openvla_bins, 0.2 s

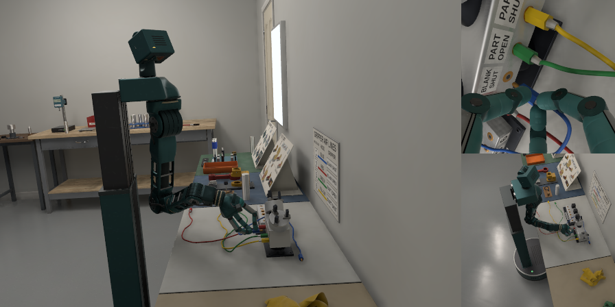R 74 281 1453, 62 77 18, -78 57 24, 8, tips 0 -18 152, 6 4 148, -10 6 150. Base. Camera 646, -6 -98 -20

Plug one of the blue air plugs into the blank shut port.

128 129 128 128 128 128 0 128 128 128 128 128 128 128 128 128 128 128 128
